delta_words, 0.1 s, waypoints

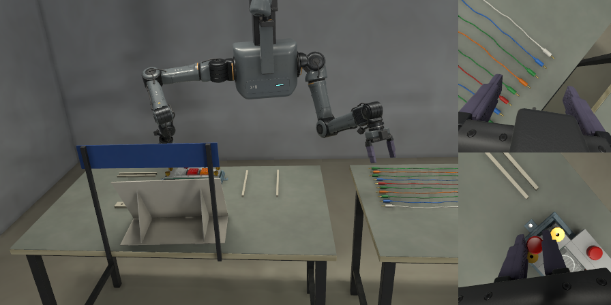R -396 857 1867, -23 95 19, 63 -1 78, 25. L 607 771 1582, 16 91 -39, -93 0 -37, 94. Base. Camera 958, -3 40 91, 100 7 0

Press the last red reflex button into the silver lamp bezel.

R right 24 away 7 tipaway 1 cw 4 close 9 L left 1 tipaway 0 B500500500
